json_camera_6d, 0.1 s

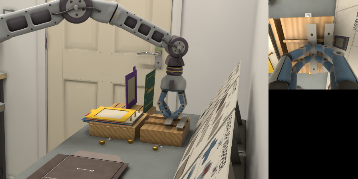R 140 90 1523, -4 98 21, 96 9 -25, 9, tips 19 -13 145, 18 13 145, -18 13 145, -18 -14 146. Camera 1304, 4 -98 -21
{"arm": {"position": [0.140, 0.090, 1.523], "rotation": [0.261, -0.195, 0.945, 0.965, 0.095, -0.246], "gripper": 0.009, "thumb": [0.019, -0.013, 0.145], "index": [0.018, 0.013, 0.145], "middle": [-0.018, 0.013, 0.145], "ring": [-0.018, -0.014, 0.146]}}

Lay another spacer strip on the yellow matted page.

{"arm": {"position": [0.120, 0.074, 1.526], "rotation": [0.261, -0.193, 0.946, 0.963, 0.125, -0.240], "gripper": 0.000, "thumb": [0.019, -0.009, 0.144], "index": [0.018, 0.005, 0.142], "middle": [-0.018, 0.004, 0.142], "ring": [-0.018, -0.003, 0.141]}}
